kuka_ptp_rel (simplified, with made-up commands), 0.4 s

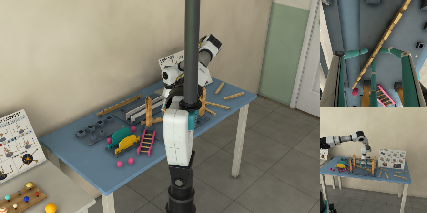R joints 35 107 -85 84 -63 44 21, 221 -699 29, 0 0 -100, -58 82 0, 44, tips 0 -28 200, 25 14 200, -25 14 200. Torso joints 377. Base. Camera -216 1224 1296, 21 -83 -52, -97 -25 0

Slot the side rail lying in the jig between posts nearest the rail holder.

PTP_REL {A1 -0.22, A2 -0.61, A3 -0.39, A4 -0.32, A5 0.09, A6 -0.67, A7 -0.01}
GRIP(43.9)
